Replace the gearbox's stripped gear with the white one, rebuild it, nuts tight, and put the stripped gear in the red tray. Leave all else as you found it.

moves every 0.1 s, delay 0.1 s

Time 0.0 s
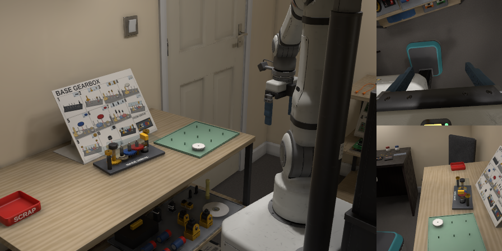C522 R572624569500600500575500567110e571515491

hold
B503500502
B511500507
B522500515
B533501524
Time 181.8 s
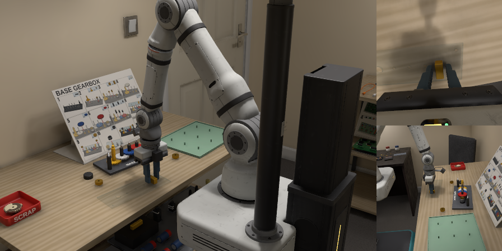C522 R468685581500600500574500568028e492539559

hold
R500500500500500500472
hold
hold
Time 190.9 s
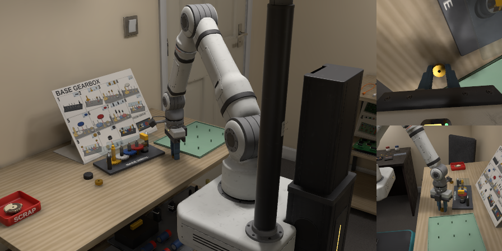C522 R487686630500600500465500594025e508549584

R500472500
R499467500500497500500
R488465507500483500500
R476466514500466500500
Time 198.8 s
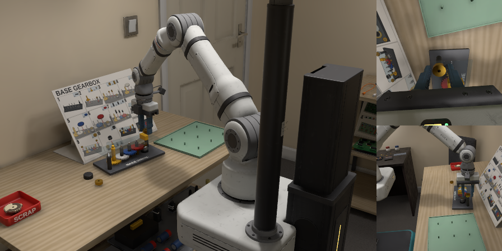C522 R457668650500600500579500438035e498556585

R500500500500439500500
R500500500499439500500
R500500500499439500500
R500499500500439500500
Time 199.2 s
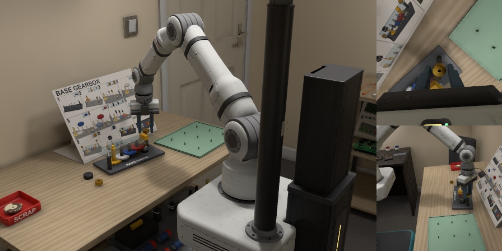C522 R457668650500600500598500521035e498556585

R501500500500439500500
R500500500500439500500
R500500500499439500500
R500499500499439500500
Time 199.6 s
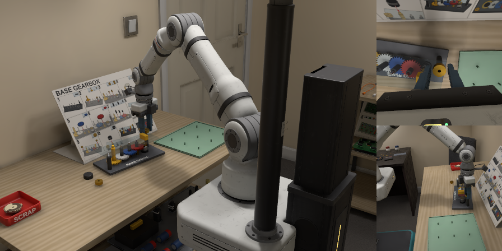C522 R457668650500600500546500589035e498556585

R500499500500439500500
R500500500500439501500
R500500499500438500500
R501500500500439500500
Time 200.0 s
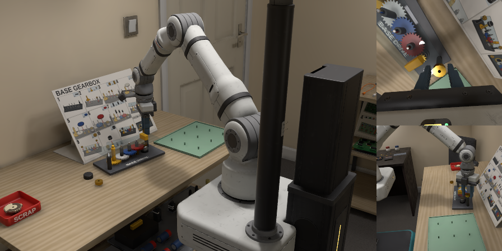C522 R457668650500600500461500592035e498556585

R500499500500439500500
R500500500500440500500
R500500500500445500500
R500500500499454500465
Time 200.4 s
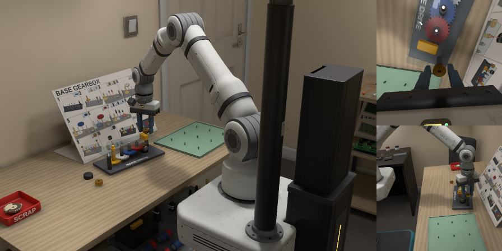C522 R457668650500600500405500530035e498556585

R500499500499472500500
R500500500500489500500
hold
R500500500500503500500
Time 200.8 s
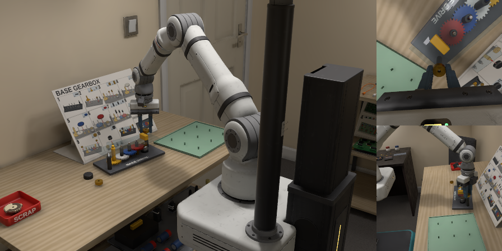C522 R457668650500600500400500496026e498556585

R500500500500519500500
R500500500500536500500
R500500500501550500500
R500500500501557500500
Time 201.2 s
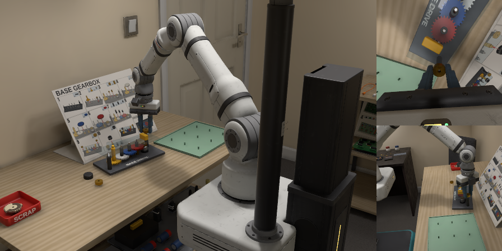C522 R457668650500600500405500530025e498556585

R500500500501560500500
R500500500500561500500
R500500500500562500500
R500500499501562500500
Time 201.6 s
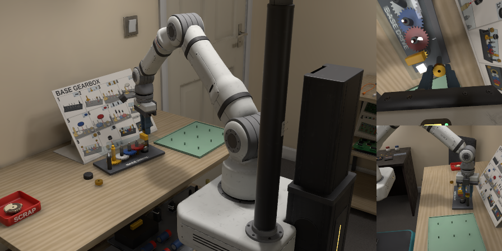C522 R457668650500600500461500592025e498556585

R500500499501561499500
R500500499500561499500
R500500499500561500500
R500500499500561500500
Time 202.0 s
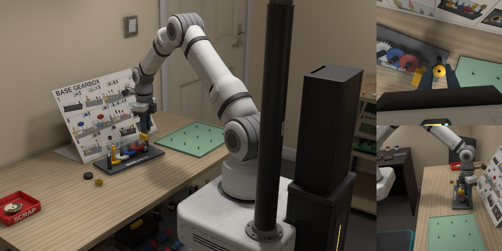C522 R457668650500600500546500589025e498556585

R500500499500561500500
R500500499500561500500
R500500499500561499500
R500500499500561499500
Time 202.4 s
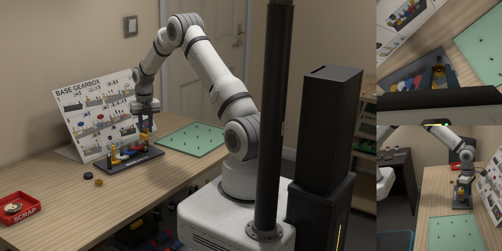C522 R457668650500600500598500521025e498556585

R500500499500561499500
R500500499500562499500
R500500499500562499500
R500500499500561499500
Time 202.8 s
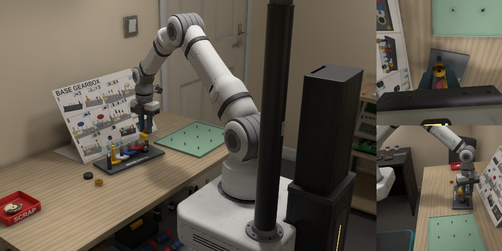C522 R457668650500600500578500438025e498556585

R500500499500561499500
R500500499500561499500
R500500499500561499500
R500500499500560500500
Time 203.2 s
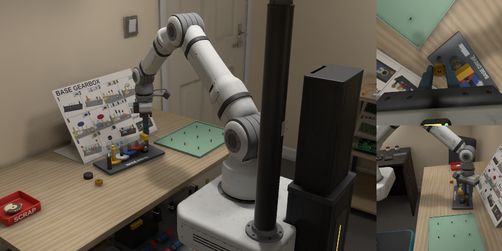C522 R457668650500600500502500400025e498556585

R500500499500555500500
R500500499500547499500
R500500499500528499500
R500500499500511500500
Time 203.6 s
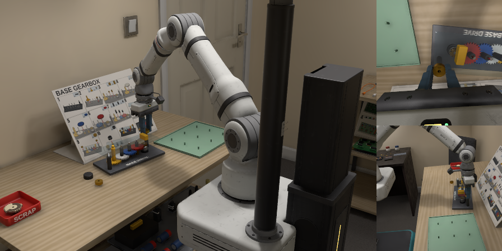C522 R457668650500600500435500424025e498556585

hold
hold
R500500499500499500510
hold
hold
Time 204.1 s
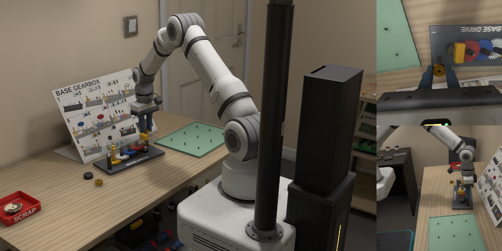C522 R457668650500600500432500427025e498556585

hold
R500499501500497500500
R500499501500482500500
R500500500500464500500
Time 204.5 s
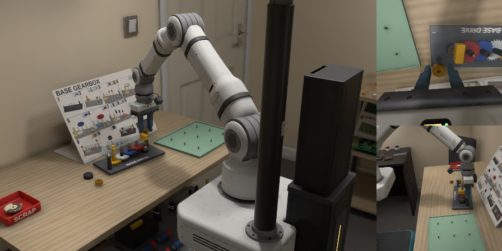C522 R457668650500600500435500424035e498556585

R500500499500450500500
R500500500500442500500
R500499500500439500500
R501500500499439500500
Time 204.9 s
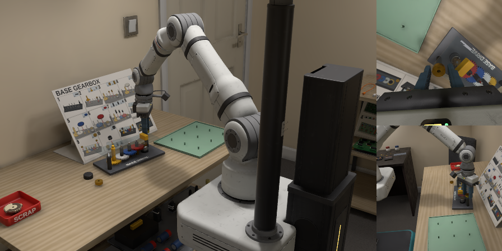C522 R457668650500600500503500400035e498556585

R501500500499439500500
R500500500500439500500
R500499500500439501500
R500499500499439500500
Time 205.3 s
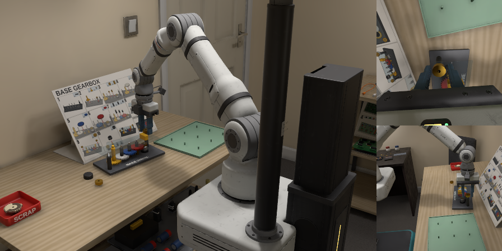C522 R457668650500600500579500438035e498556585

R500500500499439500500
R500500500500439500500
R500500499500439500500
R500499500500439500500
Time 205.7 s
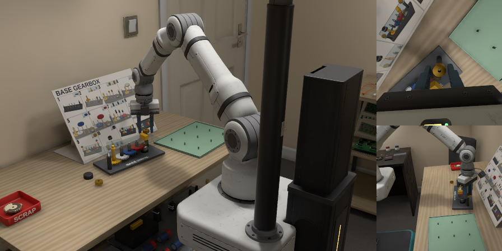C522 R457668650500600500598500521035e498556585

R500500500499439500500
R500500500500439500500
R501500500500439500500
R500499500500439500500
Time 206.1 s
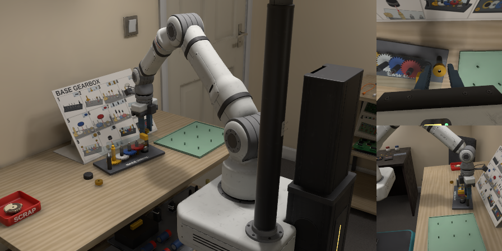C522 R457668650500600500546500589035e498556585

R500499500499439500500
R500500500499439500500
R500500500500439500500
R500500500500439501500
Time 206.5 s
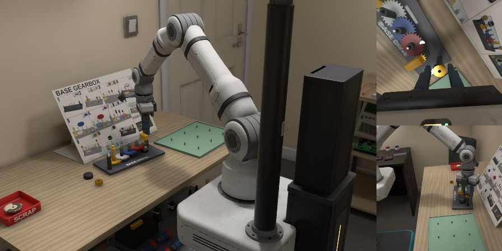C522 R457668650500600500461500592035e498556585

R500500500500439501500
R501500500500440500500
R500500500500445500500
R500499500500453500465
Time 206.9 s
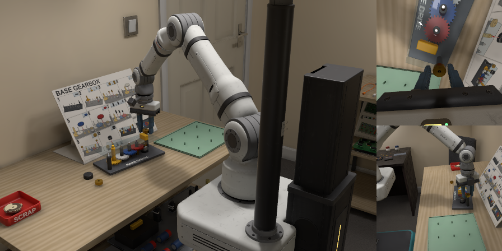C522 R457668650500600500405500530035e498556585

R500499500500472500500
R500500500500489500500
hold
R500500500500503500500
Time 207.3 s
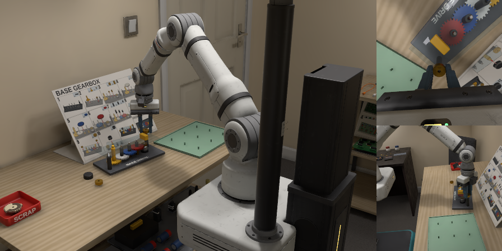C522 R457668650500600500400500495026e498556585

R500500500500519500500
R500500500500537500500
R500500500500550500500
R500500500500557500500
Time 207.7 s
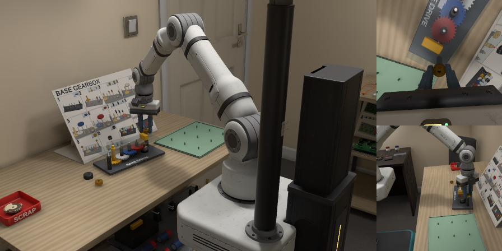C522 R457668650500600500405500530025e498556585

R500500500500560500500
R500500500500561500500
R500500500500561500500
R500500500500561499500
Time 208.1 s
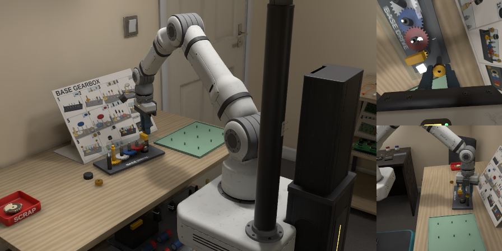C522 R457668650500600500461500592025e498556585

R500500499500561499500
R500500499501562499500
R500500499501562499500
R500500499500561500500
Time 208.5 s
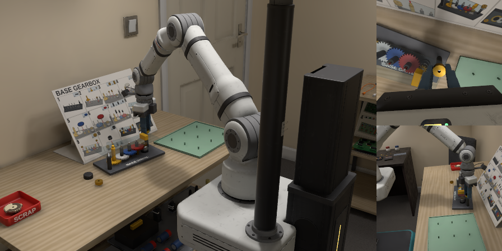C522 R457668650500600500546500589025e498556585

R500500499500561500500
R500500499500561500500
R500500499500561499500
R500500499500561499500
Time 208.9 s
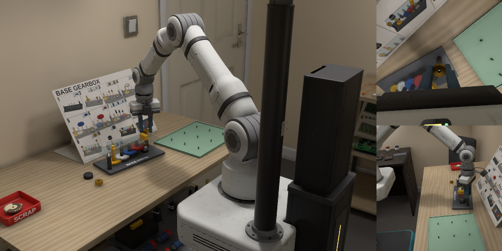C522 R457668650500600500598500521025e498556585

R500500499500561499500
R500500499500561499500
R500500499500561499500
R500500499500562499500
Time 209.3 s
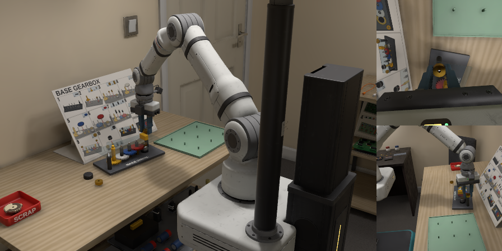C522 R457668650500600500579500438025e498556585

R500500499500562499500
R500500499500561499500
R500500499500561499500
R500500499500560500500
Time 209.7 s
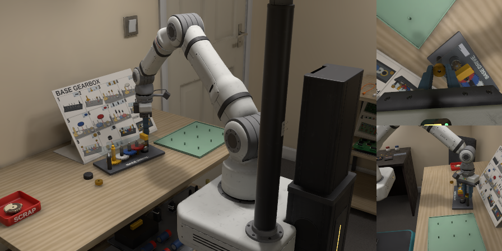C522 R457668650500600500502500400025e498556585

R500500499500555500500
R500500499500546499500
R500500499500528499500
R500500500500511500500
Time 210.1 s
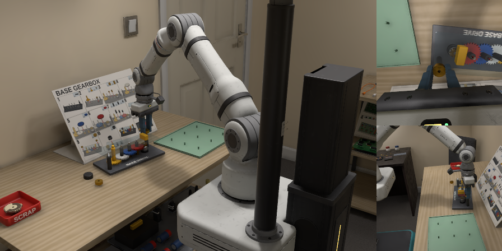C522 R457668650500600500435500424025e498556585

hold
hold
R500500500500500500510
hold
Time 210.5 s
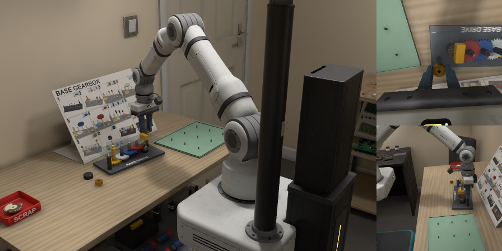C522 R457668650500600500432500427025e498556585

hold
hold
R500499500500497500500
R500499500500481500500
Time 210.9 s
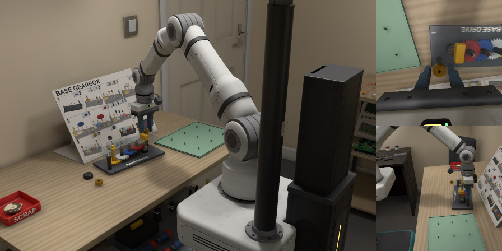C522 R457668650500600500432500426035e498557585

R500500499500464500500
R500500499500450500500
R500500500500443500500
R500499500500440500500
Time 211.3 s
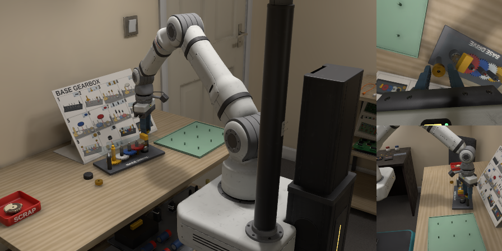C522 R457668650500600500481500402035e498556585

R500500500500439500500
R500500500499439500500
R501500500499439500500
R501500500499439500500
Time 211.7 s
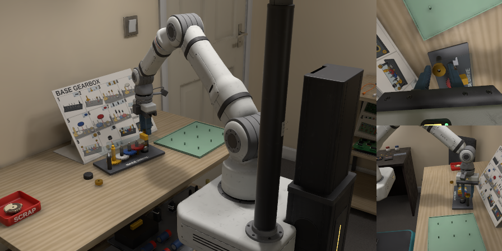C522 R457668650500600500563500422035e497557585

R501499500500439501500
R500499500500439501500
R500500500500439500500
R500500500500439500500
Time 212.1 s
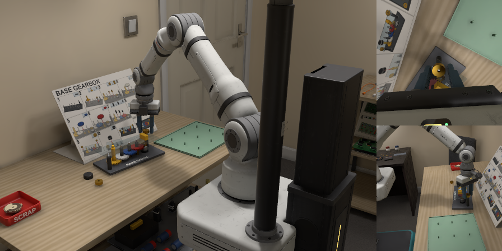C522 R458668650500600500600500499035e498556585

R500500500500439500500
R500499500500439500500
R500499500500438500500
R500500500499438500500
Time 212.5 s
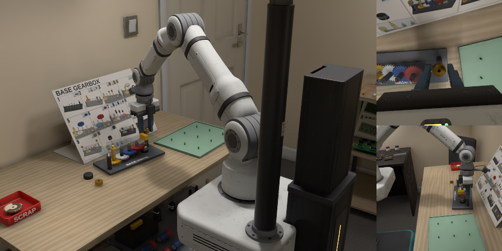C522 R457668650500600500564500577035e498556585

R500500500500439500500
R500500500500439500500
R500499499500439500500
R500500500500439500500
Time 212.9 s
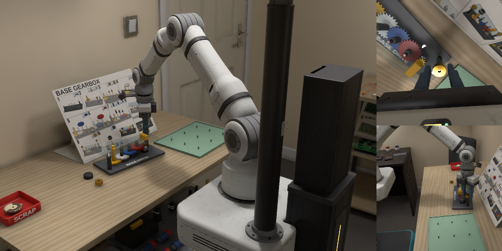C522 R457668650500600500481500598035e498556585

R500500500500439500500
R500500500500439500500
R500500500500440500500
R500500500500445500500
